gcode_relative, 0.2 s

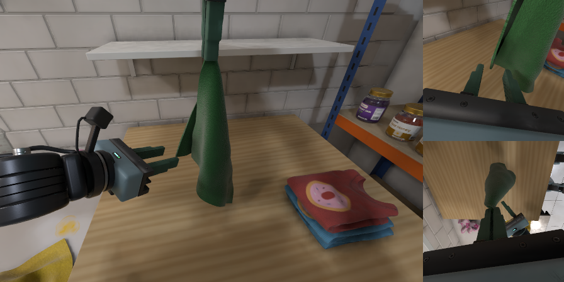R 532 -58 1213, 12 6 -99, -97 -18 -13, 2. L 535 37 1012, 63 -68 -38, -76 -64 -13, 36. Base. Head -9 34. Camera 223 -13 1259, 82 -12 -57, -15 -99 0

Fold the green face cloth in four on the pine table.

T1 G91 G1 X0.0 Y0.0 Z0.0 A0.0 B0.0 C0.0 S0.0
T2 G91 G1 X13.2 Y-12.8 Z-6.5 A0.2 B0.0 C0.1 S32.9
